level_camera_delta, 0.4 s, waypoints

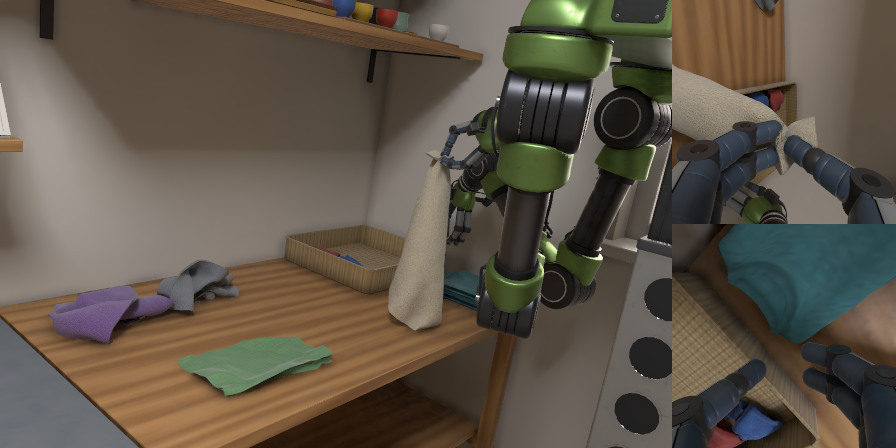R 358 370 1571, -10 99 9, 27 12 -96, 28, tips 0 -23 146, 12 22 146, -12 22 147. L 266 135 1327, -58 62 53, -38 -78 50, 1, tips 0 8 143, 12 -10 145, -12 -9 145. Base. Camera 533, 3 23 97, 99 -13 0

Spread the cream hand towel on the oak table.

R500501499500500500501t500500500i500500500m500500500 L490538499495502498499t500485492i500513495m500511495 B500500500
